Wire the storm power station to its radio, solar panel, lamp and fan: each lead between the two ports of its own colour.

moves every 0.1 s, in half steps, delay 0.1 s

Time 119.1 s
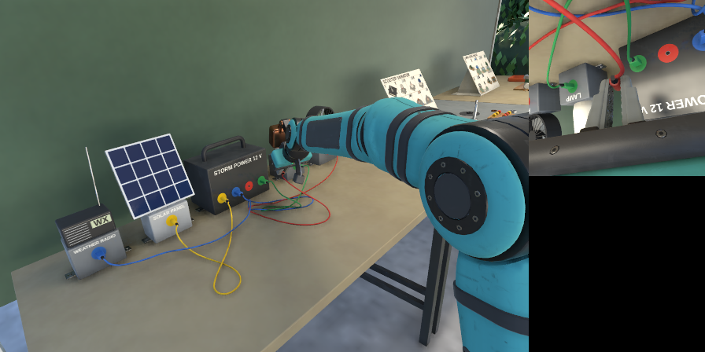C523 R503596487470568567409501459011

R420560498499458502500
R426554505501464503500
R441538514
R458522520500488500500
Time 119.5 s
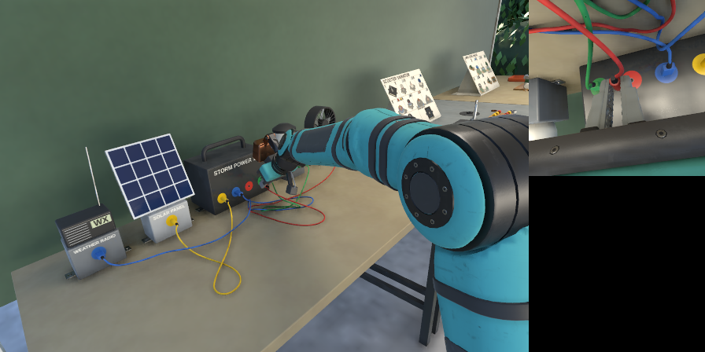C523 R489606487454568557422500437011

R477508514500496500500
R491502508
hold
hold
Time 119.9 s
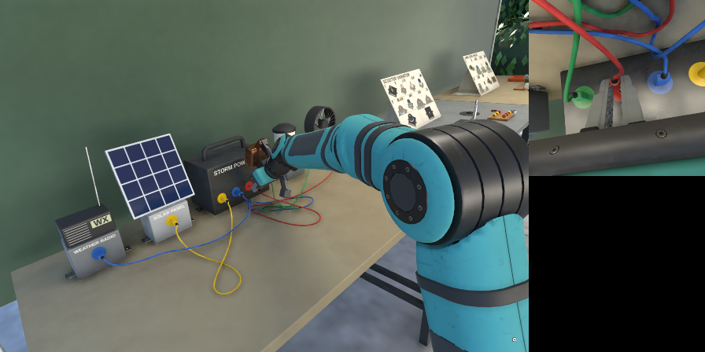C523 R483610490451568555425500433011

hold
R499496501
R495496506
R492496509
R491496508
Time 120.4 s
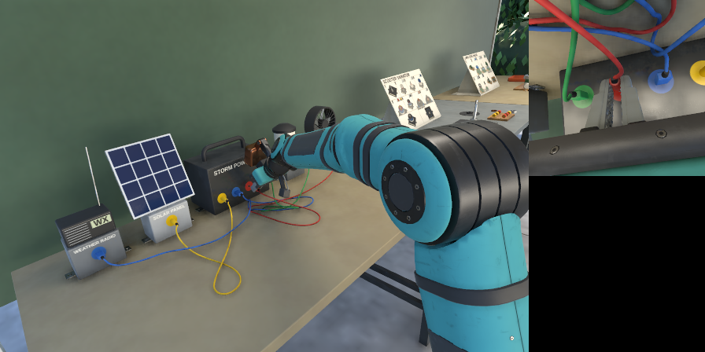C523 R483610491451568555425500433011

R492496506
R492496506
R491496508
R491496508
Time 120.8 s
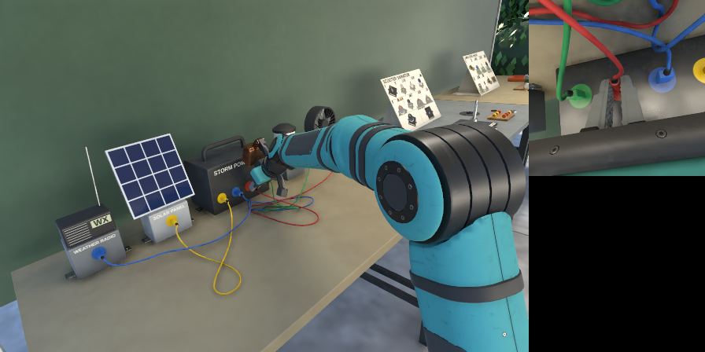C523 R481610492451568555425500433011

R491498510
R489498512501500501500
R488498513
R486500512
